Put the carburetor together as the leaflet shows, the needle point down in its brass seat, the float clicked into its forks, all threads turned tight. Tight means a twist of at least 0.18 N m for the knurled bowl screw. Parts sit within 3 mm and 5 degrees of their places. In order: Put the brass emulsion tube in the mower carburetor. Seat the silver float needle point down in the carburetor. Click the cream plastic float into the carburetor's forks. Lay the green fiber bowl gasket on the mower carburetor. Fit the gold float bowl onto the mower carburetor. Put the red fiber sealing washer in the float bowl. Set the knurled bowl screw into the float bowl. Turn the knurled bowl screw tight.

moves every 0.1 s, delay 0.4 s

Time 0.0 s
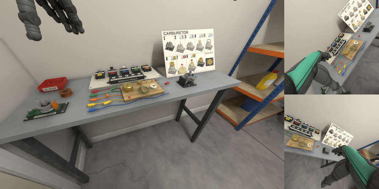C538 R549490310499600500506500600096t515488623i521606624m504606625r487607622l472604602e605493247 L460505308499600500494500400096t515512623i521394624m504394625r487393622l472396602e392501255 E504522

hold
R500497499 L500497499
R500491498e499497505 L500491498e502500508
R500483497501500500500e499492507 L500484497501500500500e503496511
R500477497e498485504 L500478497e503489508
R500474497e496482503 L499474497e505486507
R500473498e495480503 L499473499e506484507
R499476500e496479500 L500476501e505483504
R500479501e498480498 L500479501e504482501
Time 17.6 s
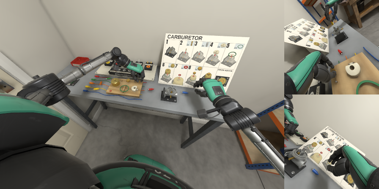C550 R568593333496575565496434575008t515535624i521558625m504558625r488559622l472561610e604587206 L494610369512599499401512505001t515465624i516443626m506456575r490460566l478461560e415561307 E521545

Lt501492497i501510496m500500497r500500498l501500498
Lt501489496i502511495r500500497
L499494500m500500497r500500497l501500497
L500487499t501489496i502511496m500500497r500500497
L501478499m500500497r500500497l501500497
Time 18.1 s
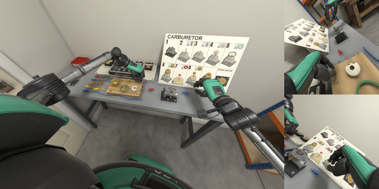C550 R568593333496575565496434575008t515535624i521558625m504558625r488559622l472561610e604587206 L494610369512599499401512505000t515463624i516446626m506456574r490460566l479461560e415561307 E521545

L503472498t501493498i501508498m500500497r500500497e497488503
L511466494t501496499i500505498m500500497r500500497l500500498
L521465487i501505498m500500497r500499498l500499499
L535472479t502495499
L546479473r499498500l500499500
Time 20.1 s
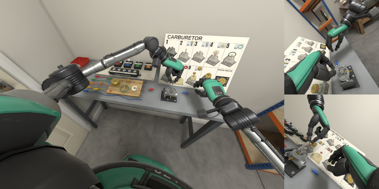C550 R568593333496575565496434575008t515535624i521558625m504558625r488559622l472561610e604587206 L540586342512599499401512505000t515463624i517446625m506456567r490459559l479460554e434558316 E521545

L500501498500484501500
L500502497500469501500
L500501496501463500500
L501501496501463500500t501493498i501507498m500500499
L501502497500463500500t501492497r500499499l500499499
L501502498500462500500t501491497i501509497m500499498r500499498l500499498
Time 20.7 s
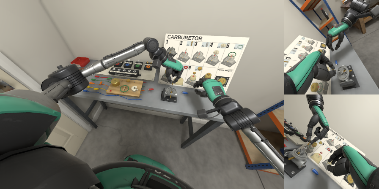C550 R568593333496576565496434575008t515535624i521558625m504558625r488559622l472561610e604587206 L539588341511599500401511496000t515463624i517446625m506456567r490459559l479460554e432558315 E521545

L501501498501462500500t501490497i501510496m500499498e522505503
L501501497501465500500t501489497i502512496m500499498r500499498l500500498
L501500497501476500500m500500498r500499498
L501501498500489500500i502511496
Lt501491497i501510496m500500499
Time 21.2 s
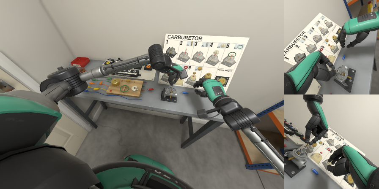C550 R568593333496576565496434575008t515535624i521558625m504558625r488559622l472561610e604587206 L540589340509599507425511434000t516462624i517446626m506456566r490458558l478459553e433560315 E521545

Lt501495498i500506498
L499500500500500501500t501496498i500504498m500500502r500501501l501500501
L500500499r500501502l501500502
Lm500501503l501501502
Lr500500502
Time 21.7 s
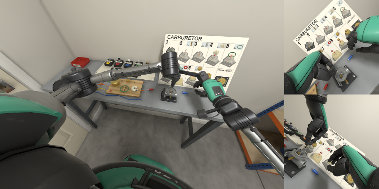C550 R568593334496575565496434575008t515535624i521558625m504558625r488559622l472561610e604587206 L540589339506599511453513412000t515462624i517447626m506455563r490457556l478459551e441561315 E521545

hold
hold
L501500500
L502501501
L502503501
L501504500
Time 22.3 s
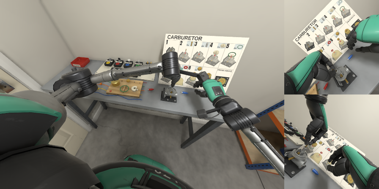C550 R568593334496575565496434575008t515535624i521558625m504558625r488559622l472561610e604587206 L540589339505599511453512412000t515463624i516446625m506456566r490458559l479460553e441561315 E521545

L500504499
L499504500
L499503500
L500502500
hold
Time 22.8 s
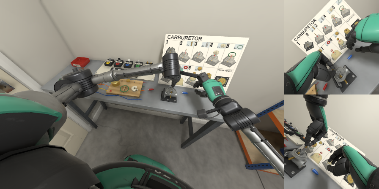C550 R568593334496575565496434575008t515535624i521558625m504558625r488559622l472561610e604587206 L541590340505599511453512412000t515463624i516446625m506456566r490458559l479460553e442562315 E521545

hold
hold
Lt500498499i500503499
Lt500501500i500501500
Li500499500
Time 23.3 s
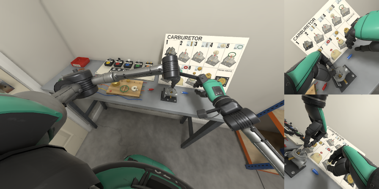C550 R568593334496575565496434575008t515535624i521558625m504558625r488559622l472561610e604587206 L541592340505599511453512412000t515463624i516446625m506456566r490458559l479460553e441562315 E521545

Lt500501500i500498500
Lt500502500i500497500
Lt500503500i499497500
Lt500505500i499493500m500500502r500500502l500500502
Lt500503500m500502504r500500503l500500503
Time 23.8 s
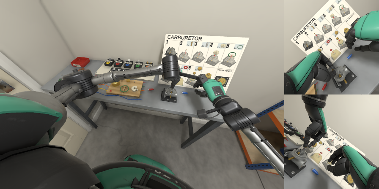C550 R568593334496575565496434575008t515535624i521558625m504558625r488559622l472561610e604587206 L541592340505599511453512412000t515464624i516445626m506456566r490458559l479460553e441562315 E521545

Lt500502500i499495500m500502504r500499503l500500503
Lm500501504r500500502l500500503
Lr500500502
Lt500501501i500499500m500500502l500500502
L500497500m500499502r500501502
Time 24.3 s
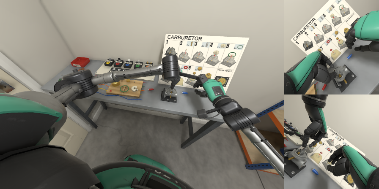C550 R568593334496575565496434575008t515535624i521558625m504558625r488559622l472561610e604587206 L541592340505599511453512412006t515469624i516439625m506457569r490458561l478460555e441562315 E521545

L500493500
L500488499l501501501
L500484500r500501501
L500486500
L500493500r500501501
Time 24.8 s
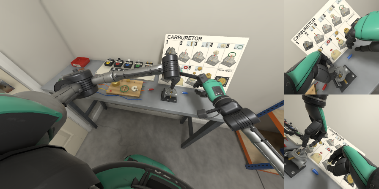C550 R568593334496575565496434575008t515535624i521558625m504558625r488559622l472561610e604587206 L541591340505599511453512412008t515470625i515437625m507457573r490458564l478460559e441562315 E521545

L500498500
hold
hold
Lt500501500i499498501
Lt500510501i499488502
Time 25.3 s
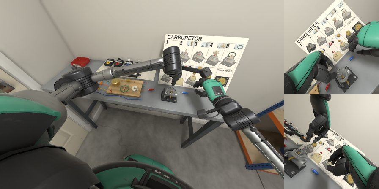C550 R568593334496575565496434575008t515535624i521558625m504558625r488559622l472561610e604587206 L541586340505599511453512412008t515470625i515436625m507457574r490460566l479461559e442560316 E521545

Lt500525502i499473502
Lt500536499i499465498
Lt500532497i501471496
hold
hold
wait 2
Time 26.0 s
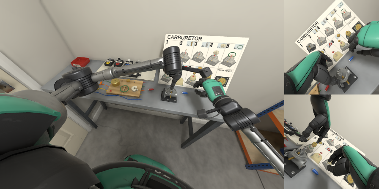C550 R568593334496575565496434575008t515535624i521558625m504558625r488559622l472561610e604587206 L541586340505599511453512412053t515499626i514404627m507457574r490460566l479461559e442560316 E521545

hold
L492501504t501493501i500503501
L483502509t501489501i500509501e482497499
L475503514500501500500t500486501i500512501e473495498
L470503517499502500500t500489497i500510500
L463504521499505500500t500489490i500505498
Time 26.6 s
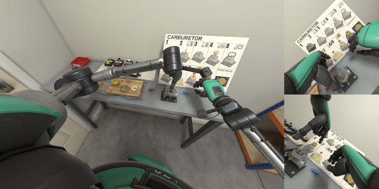C550 R568593334496575565496434575008t515535624i521558625m504558625r488559622l472561610e604587206 L541586340505599511453512412071t515512623i515396624m507457574r490460566l479461559e442560316 E521545

L458505524499508500500t501488483i500507490
L453506527499509501500t500491486i500511483
L450506529499510501500t500490491i501510484
L450506529498511501500t500489497i501509491
L453506528498511501500t501490498i501510497e468483483
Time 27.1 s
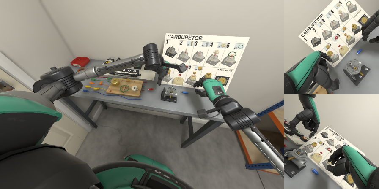C550 R568593333496575565496434575008t515535624i521558625m504558625r488559622l472561610e604587206 L524587349506599510449511415042t516491619i515411625m507457574r490460566l479461559e427558313 E521545

L457506525499509501500t501490499i501510499
L461505523500508500500t501494500i501512500
L467508519499507500500i501505500
L473511515499505501500t501496500i501505500
L483514510500503501500t499504499i500502499
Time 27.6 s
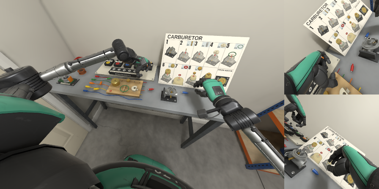C550 R568593333496575565496434575008t515535624i521558625m504558625r488559622l472561610e604587206 L499591363505600506433508426017t517475606i517429608m507457574r490460566l479461559e406552304 E521545

L491516505t500502499i501505499m500500498r500500498l500500498
L496513502500501500500t500499500i500502500m500500501r499500500l500500501
L499507500r500500501l500500501
L500503500t500496501l500500501
Lt500499500i500501500m500499500
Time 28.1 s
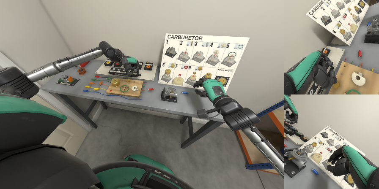C550 R568593333496576565496434575008t515535624i521558625m504558625r488559622l472561610e604587206 L485597372505600505426507433009t517471606i518438607m507457574r490460566l479461559e400549299 E521545

Lt500497498i500504498m500500498r500500498l500500498
Lt500500499i500501500m499500500r499500500l501500500
Lt500499500i500498500
Lt500500501m500500501r500500501l500500501
Li500498501
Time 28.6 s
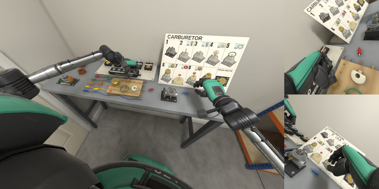C550 R568593333496575565496434575008t515535624i521558625m504558625r488559622l472561610e604587206 L484600372505600505426507433005t517468606i518440607m507456574r490460566l479461560e399550299 E521545

hold
L500501499
L501508499
L501516499
L500522499
L500525499
